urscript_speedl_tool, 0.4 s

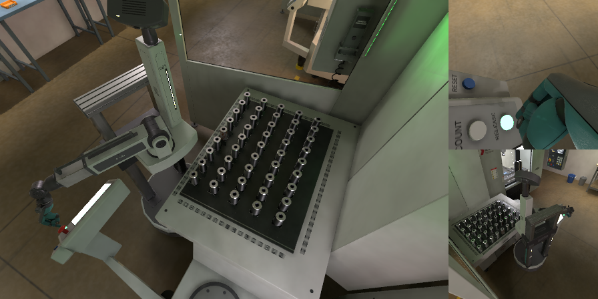R -862 1203 342, 54 80 -27, -83 43 -37, 0, tips 21 45 80, 18 50 119, 6 37 87, -9 32 78, -19 32 71. Base. Camera 1216, 0 83 56, 100 0 0

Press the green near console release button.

speedl(in_tool([0.007, -0.005, 0.051, 0.00, 0.00, 0.00]), a=5)
rq_move(255)
set_thumb([0.000, 0.000, 0.000])
set_index([0.000, 0.000, 0.000])
set_middle([0.000, 0.000, 0.000])
set_ring([0.000, 0.000, 0.000])
set_little([0.000, 0.000, 0.000])
set_base([0.000, 0.000, 0.000])
